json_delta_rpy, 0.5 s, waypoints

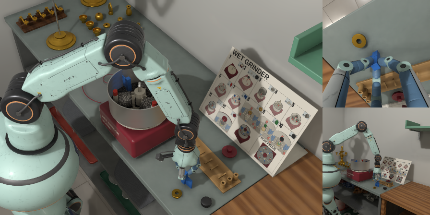R 362 -323 60, 0 0 -100, 82 57 0, 12, tips 0 -15 146, 10 6 146, -13 8 146. Base. Camera -258 -1009 1365, 41 55 -73, 80 -60 0

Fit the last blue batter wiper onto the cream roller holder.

{"arm": {"position": {"x": -0.1, "y": 0.1, "z": 19.0}, "rotation": {"roll": 0.3, "pitch": 0.4, "yaw": -1.0}, "grip": 0.00, "thumb": {"thumb_x": 0.0, "thumb_y": 15.0, "thumb_z": -7.5}, "index": {"index_x": -15.6, "index_y": -9.2, "index_z": -10.5}, "middle": {"middle_x": 18.4, "middle_y": -12.2, "middle_z": -11.7}}}
